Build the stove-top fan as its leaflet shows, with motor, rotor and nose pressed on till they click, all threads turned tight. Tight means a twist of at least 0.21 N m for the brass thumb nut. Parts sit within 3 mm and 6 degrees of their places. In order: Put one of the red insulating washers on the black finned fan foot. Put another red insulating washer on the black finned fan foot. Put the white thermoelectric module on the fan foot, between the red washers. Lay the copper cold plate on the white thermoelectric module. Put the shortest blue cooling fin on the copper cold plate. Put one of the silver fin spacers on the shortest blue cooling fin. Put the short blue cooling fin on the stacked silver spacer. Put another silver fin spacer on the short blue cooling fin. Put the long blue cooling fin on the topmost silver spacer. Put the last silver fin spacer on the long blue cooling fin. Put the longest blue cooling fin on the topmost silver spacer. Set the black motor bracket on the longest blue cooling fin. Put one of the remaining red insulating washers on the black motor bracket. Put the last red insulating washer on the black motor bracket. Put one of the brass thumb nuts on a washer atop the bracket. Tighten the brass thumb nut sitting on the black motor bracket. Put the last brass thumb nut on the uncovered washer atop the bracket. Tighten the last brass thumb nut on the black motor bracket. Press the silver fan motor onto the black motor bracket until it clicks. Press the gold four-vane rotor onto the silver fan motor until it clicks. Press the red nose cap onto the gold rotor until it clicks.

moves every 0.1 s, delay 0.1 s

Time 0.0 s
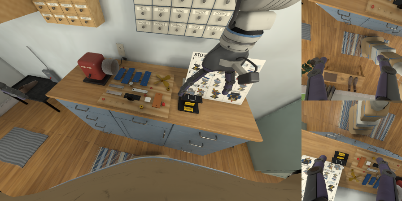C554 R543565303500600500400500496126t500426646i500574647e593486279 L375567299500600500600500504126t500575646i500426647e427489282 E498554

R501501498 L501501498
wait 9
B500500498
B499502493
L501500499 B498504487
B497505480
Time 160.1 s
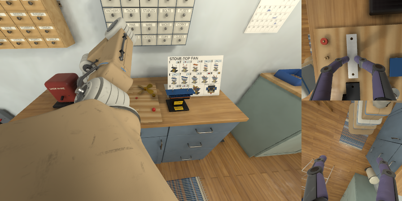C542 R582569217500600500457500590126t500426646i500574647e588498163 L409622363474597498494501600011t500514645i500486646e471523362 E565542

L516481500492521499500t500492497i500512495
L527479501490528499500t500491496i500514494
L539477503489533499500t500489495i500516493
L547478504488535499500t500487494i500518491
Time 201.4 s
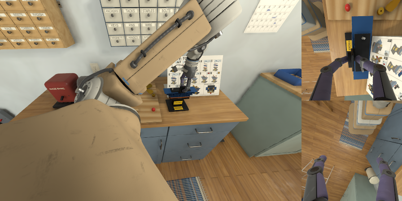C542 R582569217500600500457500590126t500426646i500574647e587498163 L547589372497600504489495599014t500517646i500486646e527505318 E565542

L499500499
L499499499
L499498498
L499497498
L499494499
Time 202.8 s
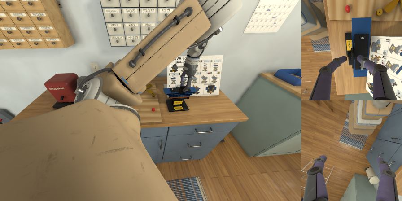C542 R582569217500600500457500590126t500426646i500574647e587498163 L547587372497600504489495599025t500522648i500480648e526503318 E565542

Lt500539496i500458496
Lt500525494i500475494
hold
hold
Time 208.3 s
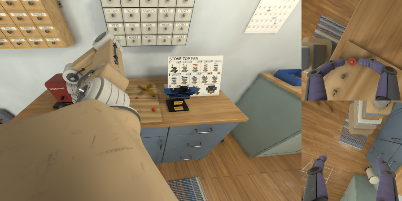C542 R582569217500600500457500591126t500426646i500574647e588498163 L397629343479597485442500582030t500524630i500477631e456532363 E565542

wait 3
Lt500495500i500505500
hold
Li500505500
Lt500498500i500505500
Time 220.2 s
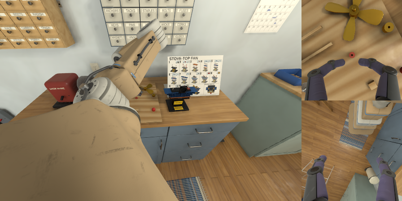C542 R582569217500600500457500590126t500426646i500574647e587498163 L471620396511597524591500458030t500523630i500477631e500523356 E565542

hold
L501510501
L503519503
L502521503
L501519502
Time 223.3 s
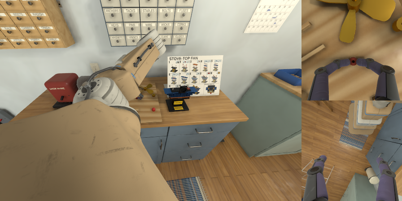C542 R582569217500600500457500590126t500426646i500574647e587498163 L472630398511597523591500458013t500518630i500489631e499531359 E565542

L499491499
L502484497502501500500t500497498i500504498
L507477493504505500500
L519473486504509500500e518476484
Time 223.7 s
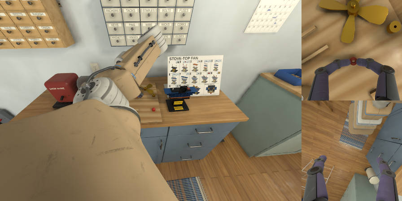C542 R582569217500600500457500590126t500426646i500574647e587498163 L473625397511596525590501456012t500519630i500489631e501528357 E565542

L533471477504512499500t500497499
L542471471504515499500
L547474469504516499500t500496498
L550474471502517500500i500505497
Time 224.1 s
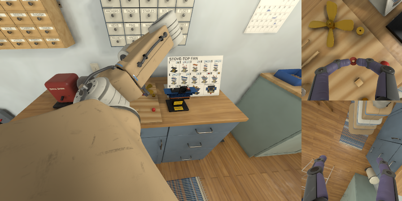C542 R582569217500600500457500590126t500426646i500574647e588498163 L488612388517594529580504440012t500518630i500489631e511518348 E565542

L550472474500519500500i500506497
L550470480498522501500e518477459
L551467485497525501500e511477462
L550466492495527501500e498475474
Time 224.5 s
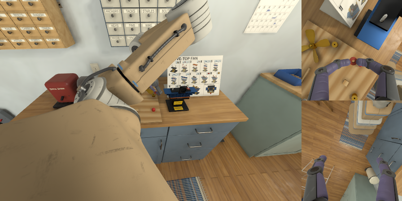C542 R582569217500600500457500590126t500426646i500574647e587498164 L510600378524594523558505419012t500518630i500489631e523509330 E565542

L548465499493530502500e486476491
L538474504495528502500e483483504
L526488505498524502500i500505498e487491508
L514500503500516502500e494499507
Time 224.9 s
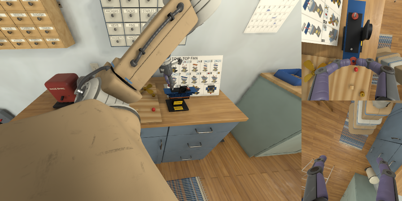C542 R582569217500600500457500590126t500426646i500574647e587498164 L527587377527596507525500403012t500518630i500489631e520500324 E565542

L505506500501508500500t500497498i500503498
L501507498
L499504498
Lt500498499i500504498
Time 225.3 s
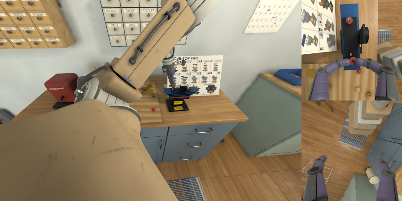C542 R582569217500600500457500590126t500426646i500574647e587498163 L531588378526597503510500400012t500518630i500489631e519500326 E565542

hold
hold
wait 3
L500501500
L502503500
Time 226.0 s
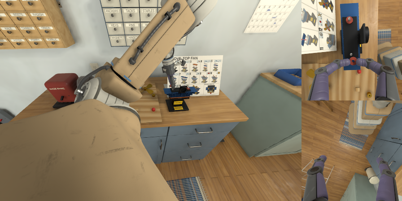C542 R582569217500600500457500590126t500426646i500574647e587498163 L531589378526596503510500400012t500518630i500489631e519500326 E565542

L504504501
L504503501
L504503501
L503504500
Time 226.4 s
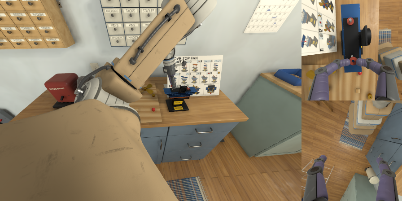C542 R582569217500600500457500590126t500426646i500574647e587498163 L533590379526596503510500400012t500518630i500489631e519502327 E565542

L503504500
L502504500500500501500
L500505499
L499506499
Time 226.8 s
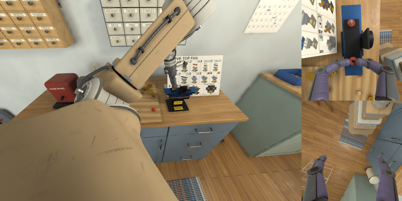C542 R582569217500600500457500590126t500426646i500574647e587498163 L534591380526597503510500400012t500518630i500489631e520503328 E565542

L499506498
L499506498
L499506498
L499506499
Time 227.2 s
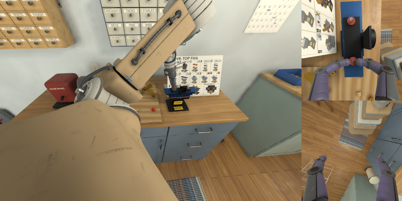C542 R582569217500600500457500590126t500426646i500574647e587498163 L534594380525597503510500400012t500518630i500489631e521504328 E565542

L499507499
L499507499
L499506499
hold
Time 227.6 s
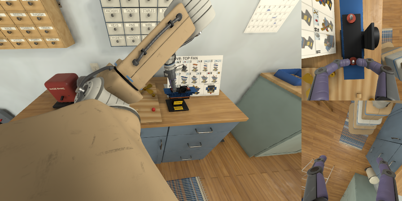C542 R582569217500600500457500590126t500426646i500574647e587498163 L534596380525597503510500400012t500518630i500489631e521506329 E565542

L499500499
hold
L500500499
hold
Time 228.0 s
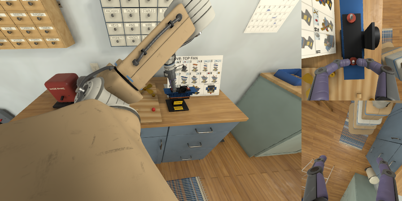C542 R582569217500600500457500590126t500426646i500574647e587498163 L534596380525597503510500400013t500518630i500489631e521506329 E565542

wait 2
Lt500498499i500502499
L499500498t500500499i500501500
Lt500502500i500498500
Lt500505500i500495500
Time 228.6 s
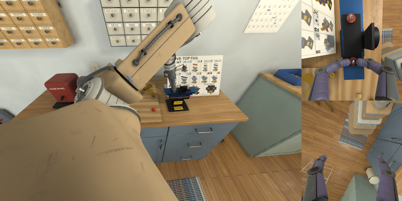C542 R582569217500600500457500590126t500426646i500574647e587498163 L534596380525597503510500400013t500518630i500489631e521506329 E565542

Li500490500
Lt500501500i500492500
hold
L499500499
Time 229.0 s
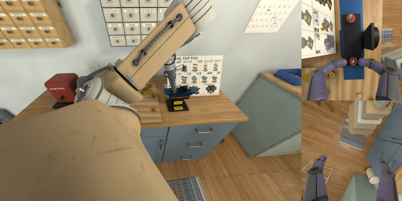C542 R582569217500600500457500590126t500426646i500574647e587498163 L534596380525597503510500400025t500522630i500481631e521506329 E565542

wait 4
L500499498
L500498498
L499496499
L499493499
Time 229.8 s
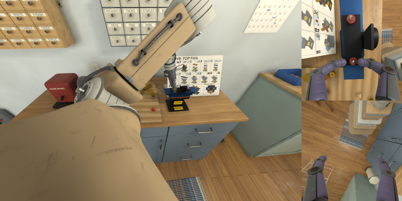C542 R582569217500600500457500590126t500426646i500574647e587498163 L534596380525597503510500400025t500522630i500480631e521506329 E565542

L499494498
L499497498
hold
hold
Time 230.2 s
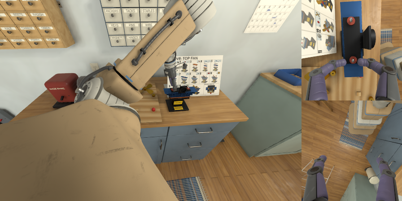C542 R582569217500600500457500590126t500426646i500574647e587498163 L534593379525597503510500400025t500522630i500480631e521504328 E565542

hold
Lt500501503i500498502
Lt500512511i500487510
Lt500531517i500467517
Lt500544513i500459514
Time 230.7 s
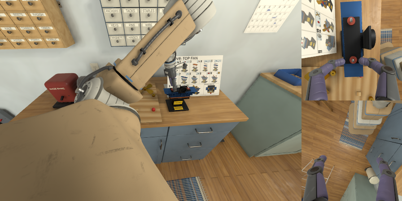C542 R582569217500600500457500590126t500426646i500574647e587498163 L534593380525597503510500400040t500529638i500472638e521504328 E565542

Lt500538505i500464506
Lt500523499i500476499
hold
hold
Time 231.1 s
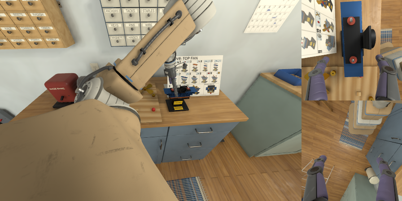C542 R582569217500600500457500590126t500426646i500574647e587498163 L534593380525597503510500400123t500571647i500431648e521504328 E565542

hold
L498494498498494500500t500488500i500511500
L497487496496487500500
L493484492494478501500t500490499i500510499
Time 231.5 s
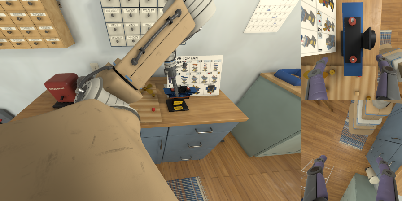C542 R582569217500600500457500590126t500426646i500574647e587498163 L534592379525597502516498401118t500567647i500433648e520504328 E565542

L489487487491471503500t500493499i500509499
L485492482490466503500t500494499i500510499
L483498480490464503500t500494500i500511500e495487489
L481504478490464504500t500494500i500512500e496490490
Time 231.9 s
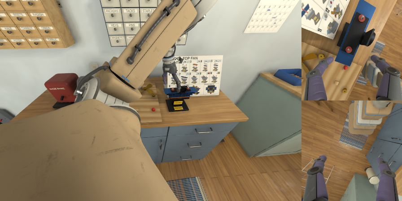C542 R582569217500600500457500590126t500426646i500574647e587498163 L529587374521598500558488419095t500557646i500446646e518498324 E565542

L480507477490463504500t500493500i500512500
L479508478490463505500t500493500i500512500
L478509479491463505500t500492500i500512500
L478510480492463505500t500492500i500512500
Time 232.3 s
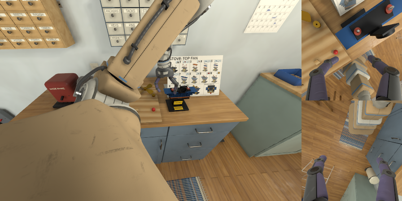C542 R582569217500600500457500590126t500426646i500574647e587498164 L520589365516599496592483465072t500549646i500460647e518495320 E565542

L478510481492462506500t500492500i500512500
L479510483492463506500t500492500i500505500e497497499
L478510486493463506500t500489500i500505500e496497501
L477510487493462507500t500488500e498499502
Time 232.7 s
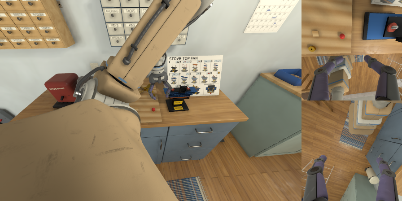C542 R582569217500600500457500590126t500426646i500574647e587498164 L511594357512599493597490521051t500538646i500471647e517494318 E565542

L478510488494462507500t500499500i500504500e499501503
L478509490495464508500t500497499i500509498e499501504
L477510491495463508500t500498500i500502500
L478510493495463508500t500493499i500505499
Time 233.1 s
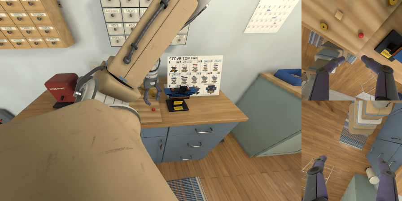C542 R582569217500600500457500590126t500426646i500574647e587498164 L501598352506599489570504571038t500531646i500477646e517494320 E565542

L478510495496463508500t500500501i500497500
L477510496497462509500t500498501i500496501
L477509498497463509500
L476509499497463509500t500498500e493504514
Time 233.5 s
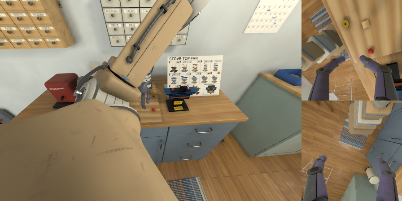C542 R582569217500600500457500590126t500426646i500574647e587498163 L493601351502599486527513595036t500529646i500476646e516497325 E565542

L476510501498462510500i500499500e492504514
L477510502499463510500
L478511503499464510500
L479512502499464511500
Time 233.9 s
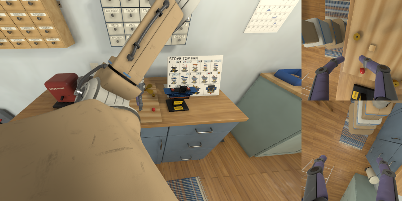C542 R582569217500600500457500590126t500426646i500574647e587498163 L481606351497598482463516591036t500527646i500474647e512499333 E565542

L479513501500464511500
L482516500501465511500
L485517499501468510500e494510513
L490515498501476508500
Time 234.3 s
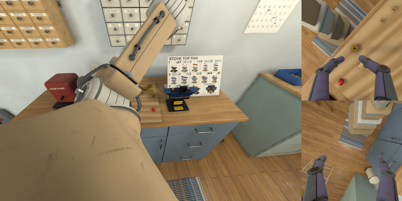C542 R582569217500600500457500590126t500426646i500574647e587498163 L473612352491597478420506559036t500527646i500473647e510505340 E565542

L495512497501484505500
L498506497501493503500
hold
hold
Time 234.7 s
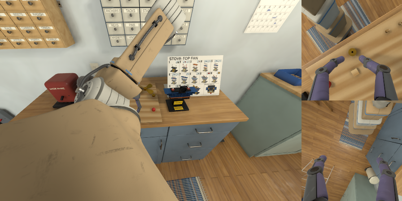C542 R582569217500600500457500590126t500426646i500574647e587498163 L471616351489597477409500541036t500527646i500473647e509508344 E565542

L499501499
hold
hold
hold
L497509495
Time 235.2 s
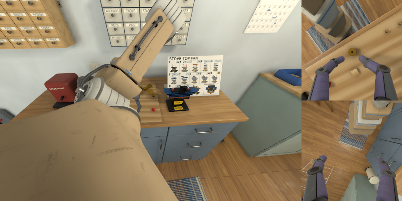C542 R582569217500600500457500590126t500426646i500574647e587498163 L471616352489597477409500542036t500527646i500473647e509508344 E565542

L495517492
L495521492
L497519495
L498515496
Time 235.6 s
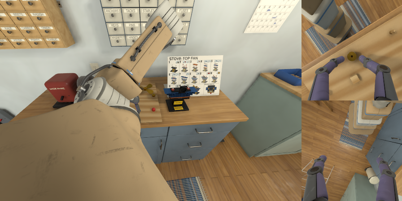C542 R582569217500600500457500590126t500426646i500574647e587498163 L470622350489597477409500542036t500527646i500473647e509513347 E565542

L499510497
L500506498500500499500
hold
hold
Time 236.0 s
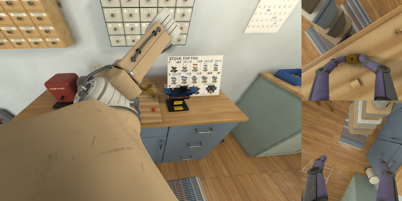C542 R582569217500600500457500590126t500426646i500574647e587498163 L469626349490597477409500542036t500527646i500473647e508517349 E565542

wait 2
Lt500494500i500505500
hold
Lt500494500i500505500
Lt500494500i500505500
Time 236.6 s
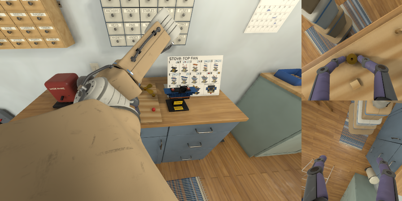C542 R582569217500600500457500590126t500426646i500574647e587498163 L469626349490597477409501542028t500522646i500477647e508517349 E565542

Lt500494500i500505500
Lt500499500i500505500
Lt500493497i500509497
Lt500487495i500517493
Lt500482492i500524489
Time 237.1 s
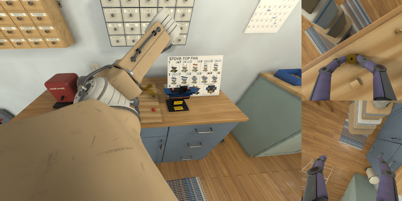C542 R582569217500600500457500590126t500426646i500574647e587498163 L469626349490597477409501542022t500520647i500480647e508517349 E565542

Lt500488495i500516493
Lt500492497i500510496
Lt500493498
L499498499
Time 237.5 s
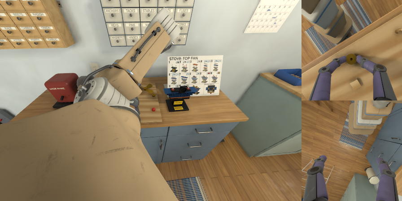C542 R582569217500600500457500590126t500426646i500574647e587498163 L469626349490597477409501542020t500518646i500481646e508517349 E565542

L499493499
L500489498
L500486498
L500479498
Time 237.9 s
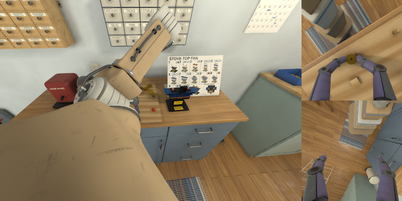C542 R582569217500600500457500590126t500426646i500574647e587498163 L469624349490597477409501542021t500518646i500481646e509515348 E565542

L501469498500501499500
L500472498t500492497i500512496
L498490499500500501500t500490496i500514495
L498502500t500492497i500512496
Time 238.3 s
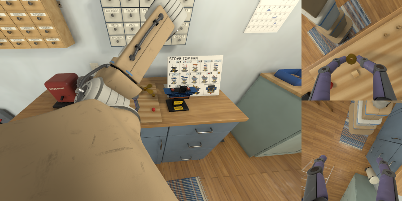C542 R582569217500600500457500590126t500426646i500574647e587498163 L470612349491597477410501543021t500518646i500481646e509506342 E565542

Li500511497
hold
hold
hold
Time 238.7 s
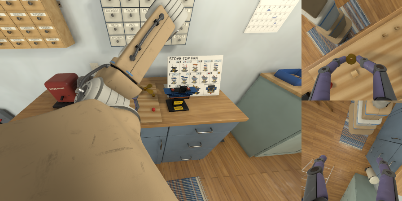C542 R582569217500600500457500590126t500426646i500574647e587498163 L469613349489597477409500542021t500518646i500480647e510507342 E565542

B501501495
B505502481
B511504464
B514505453
